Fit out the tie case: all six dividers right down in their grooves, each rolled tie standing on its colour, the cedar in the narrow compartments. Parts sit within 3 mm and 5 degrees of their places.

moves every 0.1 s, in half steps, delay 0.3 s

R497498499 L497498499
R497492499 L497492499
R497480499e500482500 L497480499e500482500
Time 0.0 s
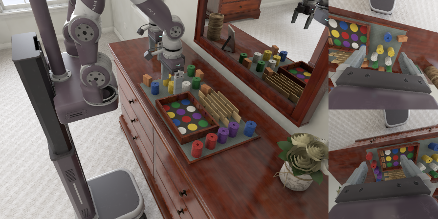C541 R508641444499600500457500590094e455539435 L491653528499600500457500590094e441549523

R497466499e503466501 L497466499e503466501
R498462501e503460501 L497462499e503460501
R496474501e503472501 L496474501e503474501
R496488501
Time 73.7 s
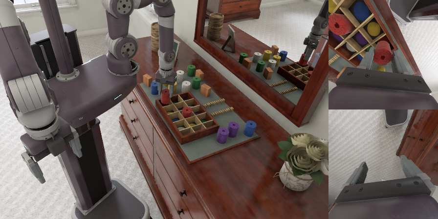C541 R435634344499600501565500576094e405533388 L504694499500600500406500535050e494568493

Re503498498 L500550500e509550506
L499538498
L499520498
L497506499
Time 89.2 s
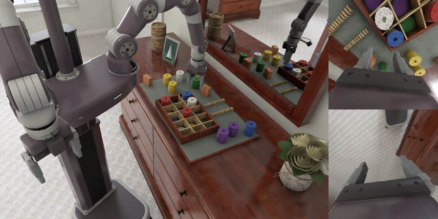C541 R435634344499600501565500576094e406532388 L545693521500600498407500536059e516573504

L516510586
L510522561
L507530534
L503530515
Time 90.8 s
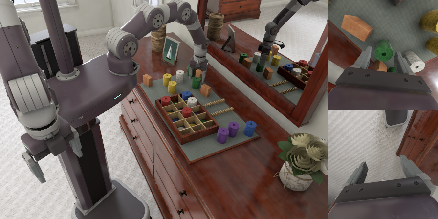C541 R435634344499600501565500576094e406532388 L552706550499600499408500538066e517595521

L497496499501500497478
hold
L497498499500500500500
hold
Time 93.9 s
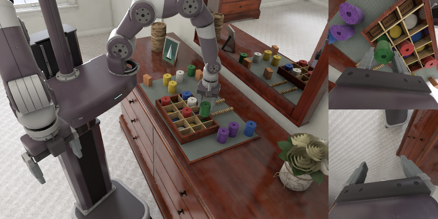C541 R435634344499600501565500576094e406532388 L552691470500600501406500535050e523570471

hold
hold
L498498501
hold
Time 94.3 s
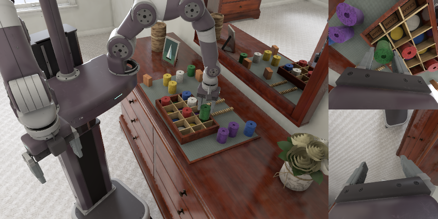C541 R435634344499600501565500576094e406532388 L552694470500600500406500535050e524573471

hold
hold
hold
L496512501
L497530502
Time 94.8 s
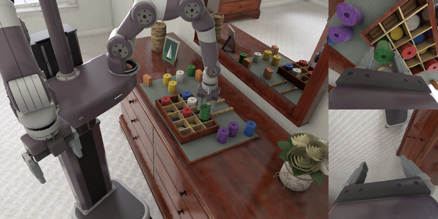C541 R435634344499600501565500576094e406532388 L552694470500600500406500535050e524573471

L498546501
L498550501
L497538499
L497520499
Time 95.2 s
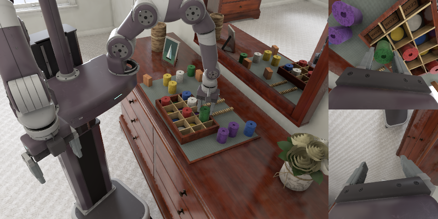C541 R435634344499600501565500576094e406532388 L552698470500600500406500535050e525575471

L497506499
L496500501500500500510
L496500501500500500505
L498498501
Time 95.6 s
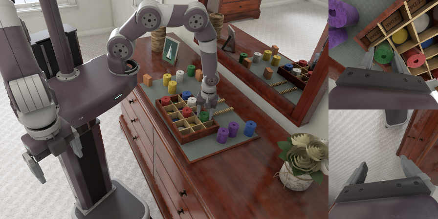C541 R435634344499600501565500576094e406532388 L552705470500600500406500535050e528582471

hold
hold
hold
hold
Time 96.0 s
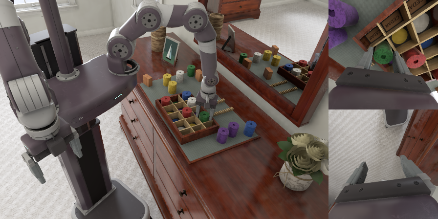C541 R435634344499600501565500576094e406532388 L552706470500600500406500535055e528583471

hold
L498454501
L503418493
L527426462500504500500
L551462426501510502500
L569486403500512500500
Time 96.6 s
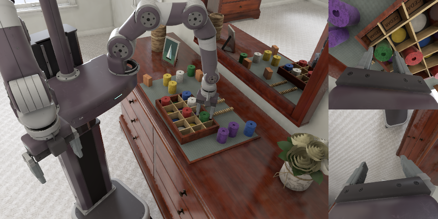C541 R435634344499600501565500576094e405533388 L552700470500600500406500535055e527580471

L572498400498512501505
L560510417498510501500
L544522440499508498511
L523528467499506498500
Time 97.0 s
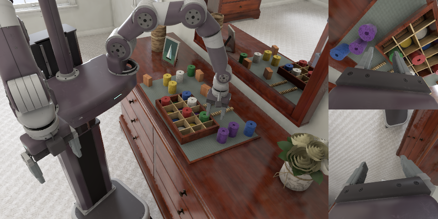C541 R434634344499600501565500576094e405532388 L563693455500600501409500541055e526576462

L507528485
L501518497
hold
L500500500
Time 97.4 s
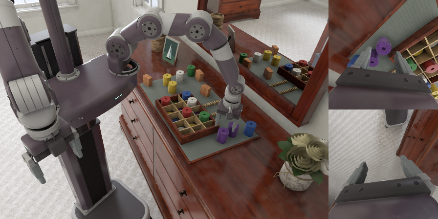C541 R435634344499600501565500576094e405532388 L571698444499600501411499546066e530584454

L497498499499500498500
L497498499
hold
hold
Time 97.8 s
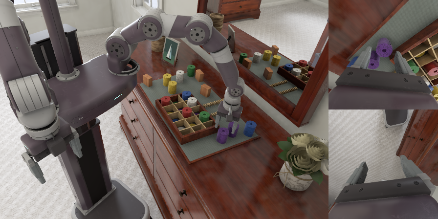C541 R435634344499600501565500576094e405532388 L571700444499600500411499546066e531587454

hold
L498514501
L497530499
L496538501
L498532501
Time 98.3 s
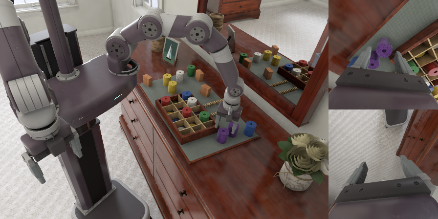C541 R435634344499600501565500576094e405532388 L571700444500600500411500546066e531587454

L498520501
hold
hold
L496496501500500500478
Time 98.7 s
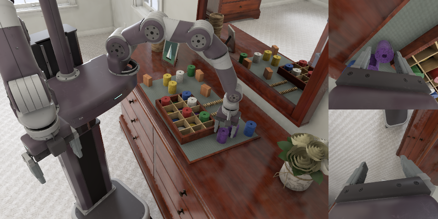C541 R435634344499600501565500576094e405532388 L571707444499600500411500546066e532593454

hold
hold
hold
hold
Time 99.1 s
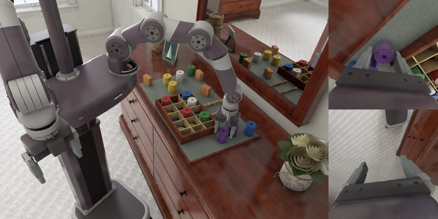C541 R435634344499600501565500576094e405532388 L571707444499600500411499546050e532593454

L500498500500500500493
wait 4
L498482501
L498460501
L496424501
L492400506
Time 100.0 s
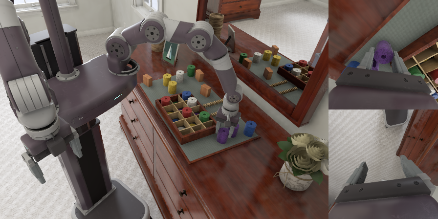C541 R435634344499600501565500576094e405532388 L571707444499600500411499546050e532593454

L466408531500498500500
L437434560500496500500
L417466584501494502500
L408486595502492503500
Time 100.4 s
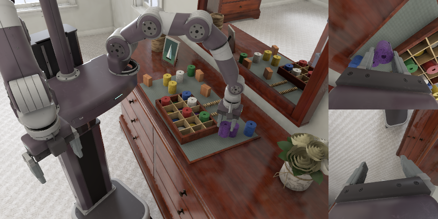C541 R435634344499600501565500576094e405532388 L571694444500600500411500546050e529582455

L404498598502492503500
Re498500501 L404500598504492502500e477468558
L402500597504494502500
L402500597501494502500
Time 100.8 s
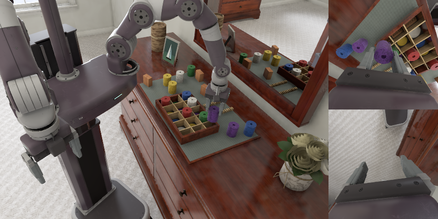C541 R435634344499600501565500576094e405532388 L556685459501600500409501542050e521568464

L409500590499492503500
L419504580
L441512555501496502500
L467516533
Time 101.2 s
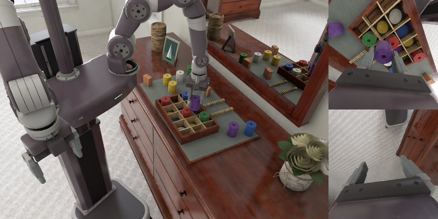C541 R435634344499600501565500576094e406533388 L537685479500600500408500538050e515562477

L485512513
L495504503500500500500
hold
hold
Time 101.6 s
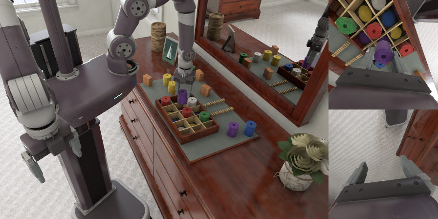C541 R434634344499600501565500576094e405533388 L525688491499600500406499535050e512562487

hold
hold
L498512501
L498530501
